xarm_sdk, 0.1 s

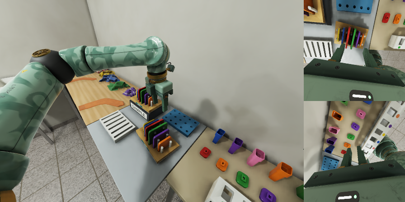R 450 -304 284, 0 -1 -100, -98 -21 0, 18. L 520 127 270, 10 -9 -99, -57 -82 2, 56. Base. Head 21 35. Camera 180 32 534, 76 30 -57, 36 -93 0
right.set_servo_cartesian([449.9, -303.9, 284.2, -180.0, -0.3, -77.7])
right.set_gripper_position(137)
left.set_servo_cartesian([519.9, 127.4, 270.3, 179.1, -7.5, -34.5])
left.set_gripper_position(433)
base.move(0.0, 0.0, 0.0)
head.move(21.4, 34.8)

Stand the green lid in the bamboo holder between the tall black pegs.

right.set_servo_cartesian([450.1, -303.7, 284.1, -180.0, -0.3, -77.6])
left.set_servo_cartesian([520.0, 127.2, 277.0, 179.1, -7.4, -34.5])
left.set_gripper_position(706)
